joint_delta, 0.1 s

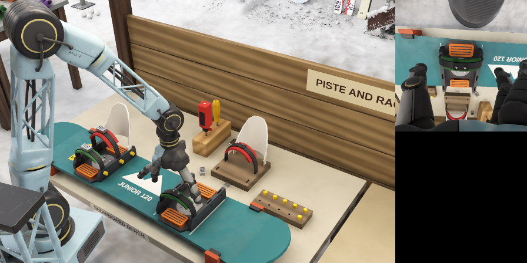R joints 30 9 -9 136 1 35 -113, 386 -259 191, -1 0 -100, 29 96 -1, 152, tips 0 -93 176, 30 124 157, 0 91 178, -30 125 157. Torso joints 544. Base. Camera -652 -810 1239, 75 33 -58, 36 -93 -6

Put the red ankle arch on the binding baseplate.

R500499500499499504501500t500500500i500499501m500499501r500500500 B500500500
